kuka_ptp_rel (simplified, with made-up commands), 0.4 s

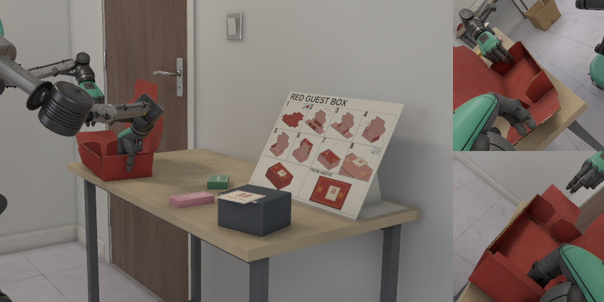R joints 49 43 -54 86 96 -63 -64, 496 -113 789, 2 13 -99, 6 99 13, 4, tips 15 33 124, 23 52 125, 6 52 123, -10 44 55, -23 42 51. L joints 55 35 -26 66 83 -102 -86, 541 262 873, 2 -3 -100, 17 98 -2, 47, tips 15 -15 125, 24 -78 125, 6 -78 125, -10 -40 66, -21 -39 59. Torso joints 242. Base. Camera -260 -1646 1146, 58 80 -18, 81 -59 1

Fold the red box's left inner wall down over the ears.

R: PTP_REL {A1 -0.29, A2 0.39, A3 0.08, A4 0.49, A5 0.07, A6 0.10, A7 0.04}
R: GRIP(0.0)
R: SET_thumb({thumb_x 1.6, thumb_y 1.0, thumb_z 0.0})
L: PTP_REL {A1 0.06, A2 -0.05, A3 -0.04, A4 -0.11, A5 -0.03, A6 0.00, A7 -0.03}
L: GRIP(47.6)
SET_base({forward 3.6, left 1.1, turn_left -0.01})
